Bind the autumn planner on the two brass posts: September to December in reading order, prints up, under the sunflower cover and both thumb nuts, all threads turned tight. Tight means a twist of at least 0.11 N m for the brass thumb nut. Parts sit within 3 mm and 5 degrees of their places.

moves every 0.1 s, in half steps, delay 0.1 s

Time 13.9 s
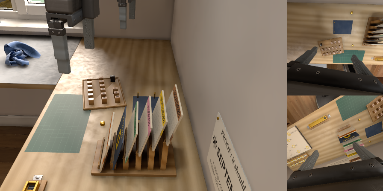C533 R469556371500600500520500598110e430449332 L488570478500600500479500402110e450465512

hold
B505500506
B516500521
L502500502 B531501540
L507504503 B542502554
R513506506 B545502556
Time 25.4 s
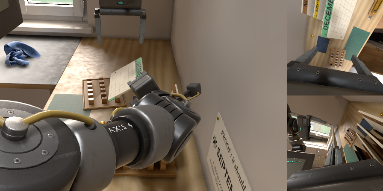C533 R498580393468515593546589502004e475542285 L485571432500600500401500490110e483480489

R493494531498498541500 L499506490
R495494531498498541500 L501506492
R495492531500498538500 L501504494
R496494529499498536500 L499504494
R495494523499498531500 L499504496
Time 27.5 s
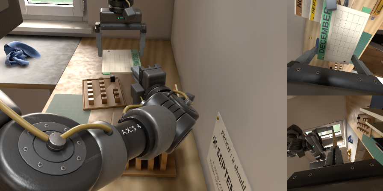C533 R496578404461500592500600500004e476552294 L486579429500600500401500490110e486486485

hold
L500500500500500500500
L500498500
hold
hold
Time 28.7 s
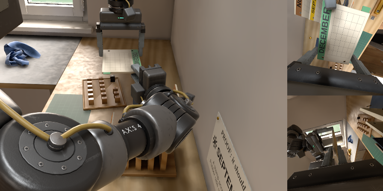C533 R496578404461500592500600500016e476552294 L486579429500600500400500490104e486486485

hold
R501500496500502498500 L501500508
R504500487501504494500 L505500519
R508498474504508485500 L510506541
R514498459509510478500 L517514562
R521498448512514472500 L524534577500502500500e482522569
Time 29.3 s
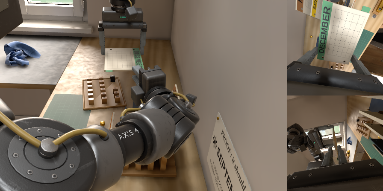C533 R498578400465500594508600503016e474551290 L488580436500600500400500490104e484488492

R523498440513516468500 L530554580
R525496436513516464500 L533572574500504500500
R526496433513516464500 L534586564500504500500
R526496433513516464500 L533592556500506498500
R525496436515518465500 L532594550
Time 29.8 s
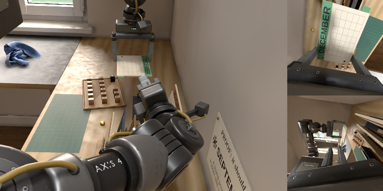C533 R504577384478499597537592510016e467550278 L496598453499600500400499494104e482501505

R524496434515518465500 L532596550500504498500e497564519
R523496436513516466500e470496464 L531594548500504498500
R525498436513516464500e475496471 L532598550500506500500
R528500443513516464500 L531596548
R528514455515518465500 L529594544500504498500
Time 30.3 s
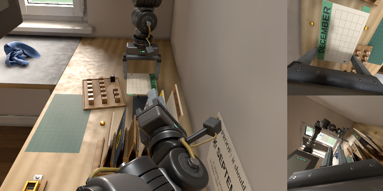C533 R510577369491493599565575512016e460550270 L503621465499600500400499498104e481516509

R530522471515518465500 L527588543
R530536487515516465500 L521572533500502498500e491562505
R533544501513516464500 L513552522e491548505
R534554511513518464500 L506530513e494530503
R537556515513518466500 L503512506
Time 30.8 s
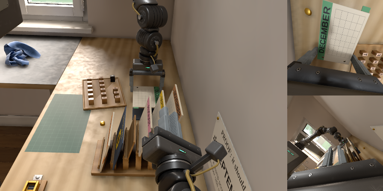C533 R518585366501483598586551508016e458560275 L508637472500600500400500499104e480529510

R534554513513516466500
R532550511513516468500
R526542510510514472500
R518530509507510481500
R511518506504506489500
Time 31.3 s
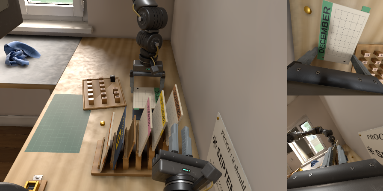C533 R525596368507473596596528501016e459574291 L508638472500600500400500499104e479529510

hold
hold
hold
R500500500500500500500
hold
hold
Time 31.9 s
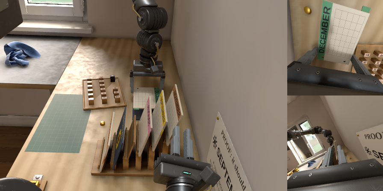C533 R526598368507471596597526500016e459575293 L508638472500600500400500499104e479529510

hold
R498500502 L501504504
R499498506 L501506506
R500498510 L500510510
R500498512 L501508510
R500500512 L501510510
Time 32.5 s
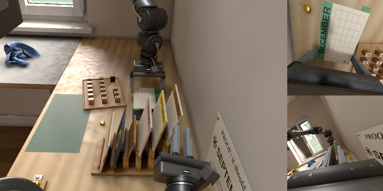C533 R526598370507471596597526500016e460575294 L508639474500600500400500499104e479530510

R500500512 L501508508
R500500512 L499510504
R500498512 L500510502
R500498514 L500512500
R500498514 L500512500
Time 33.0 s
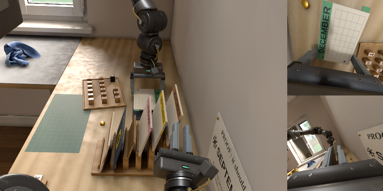C533 R526597373507471596597526500016e460575295 L508641475500600500400500499104e479532510

R498500514 L498512500
R498500512 L500512500
R500500512 L500512500
R500500512 L500512500
R500500514 L500512500
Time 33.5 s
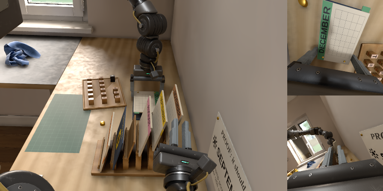C533 R526597376507471596597526500016e461576297 L508645475500600500400500499104e479534509

R500500512 L500512500
R500498510 L498512500
R499498508 L498512500
L500512500
R500500502 L500510500
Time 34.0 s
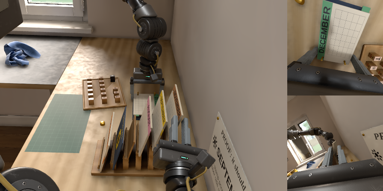C533 R526597379507471596597526500016e461576297 L508648475500600500400500499104e479536508

L500506498
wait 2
L500500500
hold
R500500500500500500484 L500500500500500500510
hold
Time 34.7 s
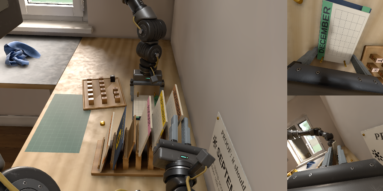C533 R526597379507471596597526500016e461576298 L508649475500600500400500499104e479537508

hold
hold
hold
hold
R504492499 L500496500
R506480501 L500486500
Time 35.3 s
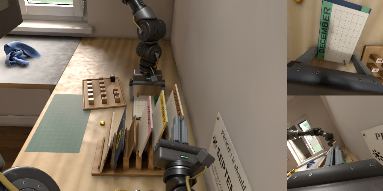C533 R526597379507471596596526501004e462576297 L508649475500600500400500499110e479537508

R512454500 L500466500
R514426500 L500446500
R510402500500500502500 L500428500
R501392506501500504500 L497414496e497438521
R481406519500500512500 L495404491e502432514
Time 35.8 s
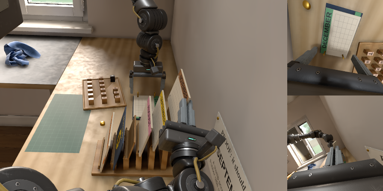C533 R528579380508472596596527500004e464566288 L508635475500600500400500499110e478528512

R451444538500498526500 L490400485
R431482551497496537500 L487404482500498502500
R427496553498496541500 L486404476500496500500
R434502548498496541500 L479410469
R445506539498498543500 L476412463500496500500
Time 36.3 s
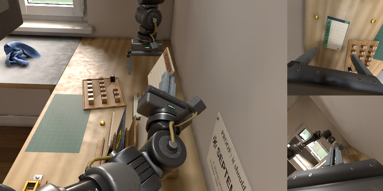C533 R514572390513476596585553501004e461563280 L505612470501600500400501497110e477513515

R458506531498498543500 L473414457500496502500e504444487
R471506523498498541500 L471416454500496502500e507440479
R476508518498496541500 L470420450
R478508515498496541500 L468420448500498500500e506434471
R478508515498498541500 L466422447500496502500e505426465
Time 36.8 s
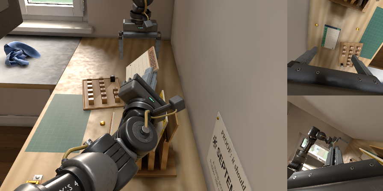C533 R506574396518483597561579502004e458564278 L498592459501600500400501494110e478499511

R478506515498498541500 L466424447500496502500e504428461
R478508515498498541500 L463426445500496502500e503436463
R480508515498496541500 L465426445500496500500
R478510517498496541500 L465432441
R478506517498496543500 L466440432498496500500
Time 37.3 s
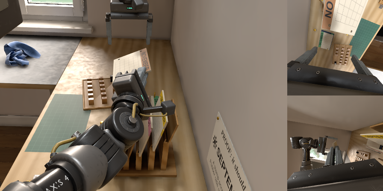C533 R501576400520492598531595502004e457565278 L489574445501600500400501491110e479483501

R478506515498498541500 L473466429
R480506513497498537500 L483494430
R483506511499498531500 L491516441500500502500
R487504510497498523500 L498522458
R493502507498498514500 L501516478
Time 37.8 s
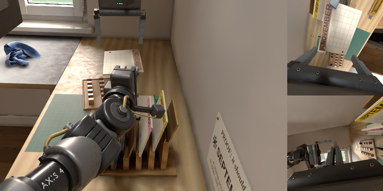C533 R497578403520499598502600500004e457565279 L485572430500600500401500490110e483481487

hold
hold
hold
hold
L500510500e500500498
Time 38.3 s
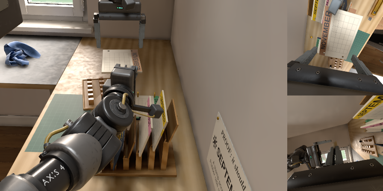C533 R496578404519500598500600500004e458565279 L485572429500600500401500490110e484482486

Re504496499 L500520502
L500524502
L502522502
L500520500
L500518500
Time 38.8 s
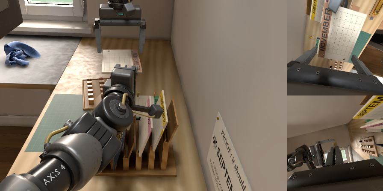C533 R496578404519500598500600500004e458564279 L486578430500600500401500490110e485485486

L500510500
L500504500
hold
L498500500500500500480
hold
hold
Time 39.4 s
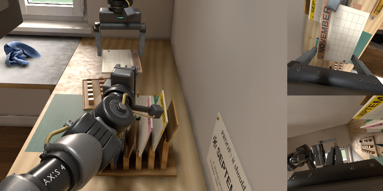C533 R496578404519500598500600500004e458564279 L485579430500600500401500490110e486486486

hold
R500500500
hold
hold
R500500500500502500512
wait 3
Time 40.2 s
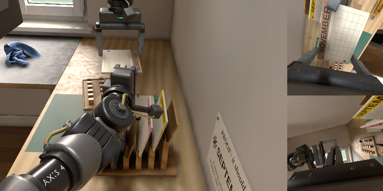C533 R496578404520500598500600500012e458564279 L485579430500600500401500490104e486486485

hold
hold
R499500494500498498500 L501500508
R496500484499498494500 L505500519
R493498467498496486500 L512506541
R488498449494492477500 L520514564
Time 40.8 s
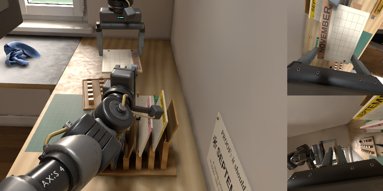C533 R496578402519500598502600499016e457563276 L486579432500600500401500490104e485486489

R488498433492490471500 L526534577500502500500
R484498421491488467500 L530556580
R483498416493488465500 L533576574500504500500
R483498414492486463500 L534586564500504500500e494562541
R483498416490486463500 L534592553500506498500e497560531
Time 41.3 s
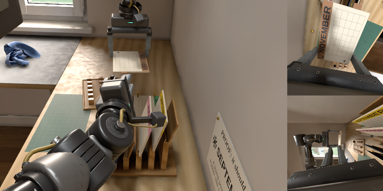C533 R492578384511503599528596494016e449554263 L493591449499600500400499492104e482498504

R484500418490488463500 L533596548500506498500
R483508426490488463500 L531596548
R483522438490486463500 L532600550500504498500
R484540460490486463500 L533596548500504498500
R486558476492486463500 L533600548500504498500e497560505
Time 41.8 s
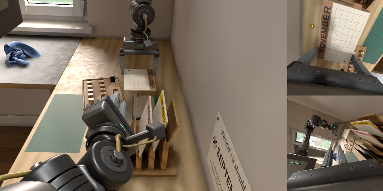C533 R488580367502509600557581491016e443545255 L501615461500600500400500496104e481514509

R485572492493488465500e514508512 L531594544500504498500e500558502
R484580502491488465500 L528588540500504498500e493564505
R485586508490488463500 L521572533e489566508
R485588510490488463500 L514554524
R485590510490488463500 L506530513
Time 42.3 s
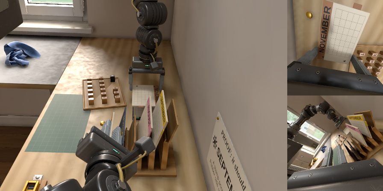C533 R485598365496517599580560494016e448549259 L508636471500600500400500499104e480528510

R483590511490488463500 L503512504
R485586508490488463500
R487580508491488465500
R489566508492490473500 L500500500
R493546505493494481500
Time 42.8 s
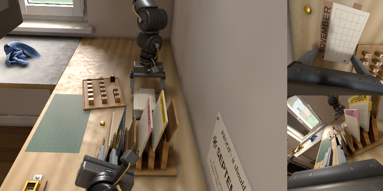C533 R481619368492526596595533499016e452556266 L508639472500600500400500499104e480530510

R494526503496498488500
R498512500
hold
hold
hold
